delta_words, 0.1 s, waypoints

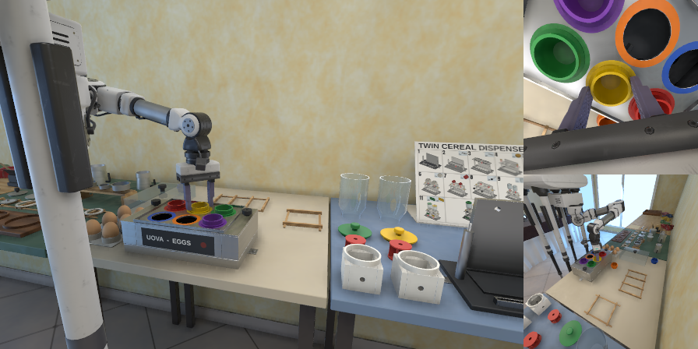R -175 263 727, 0 100 0, -85 0 -52, 54. Base. Camera 370, 0 23 97, 100 -1 0

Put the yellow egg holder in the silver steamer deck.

R right 0 tipaway 0 open 12 B500501500
